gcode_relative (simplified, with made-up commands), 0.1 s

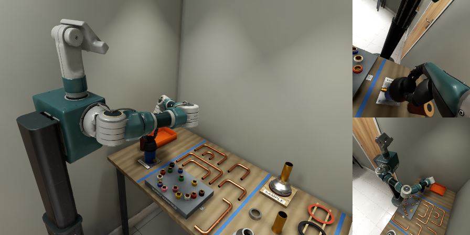R 466 27 1007, -1 -1 -100, -91 41 0, 37, tips 16 21 124, 24 74 126, 6 72 125, -10 42 56, -22 42 51. Base. Camera -329 -690 1711, 73 50 -47, 59 -81 5

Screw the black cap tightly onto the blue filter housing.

G91 G1 X0.0 Y0.0 Z0.0 A0.0 B0.1 C-11.4 S21.8
